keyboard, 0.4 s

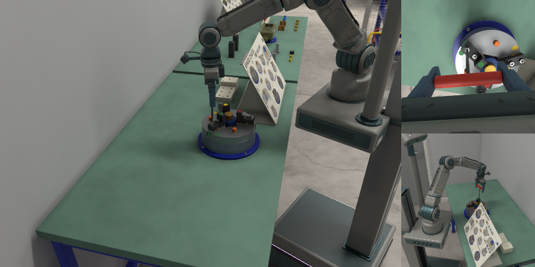R 18 600 1152, 2 100 1, -2 -1 100, 95. Base. Camera 1679, -2 55 84, 100 4 0

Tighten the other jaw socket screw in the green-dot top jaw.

> s2 e46 x10
